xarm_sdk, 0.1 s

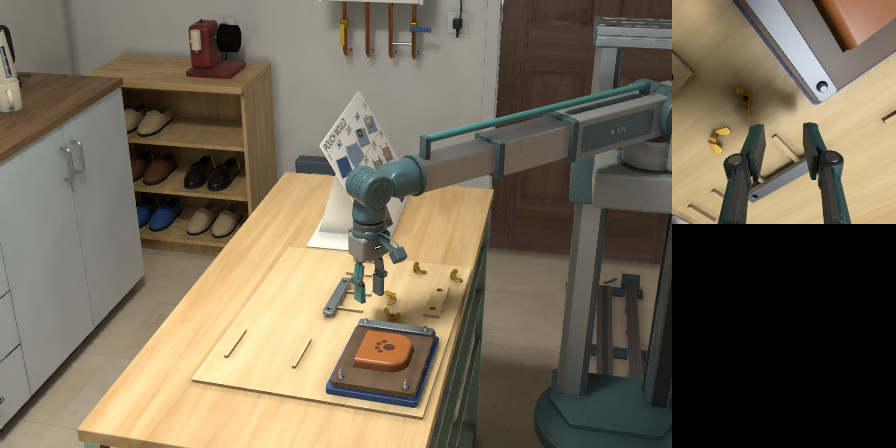R 617 -562 83, 0 0 -100, 79 -62 1, 36. Base. Camera 2163 -218 996, -87 -23 -43, -25 97 -2
arm.set_servo_cartesian([617.3, -561.9, 82.9, 179.7, 0.0, 51.8])
arm.set_gripper_position(315)
base.move(0.0, 0.0, 0.0)

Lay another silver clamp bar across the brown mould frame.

arm.set_servo_cartesian([586.7, -597.6, 82.9, 179.7, 0.0, 26.3])
base.move(-0.2, 0.1, 0.0)
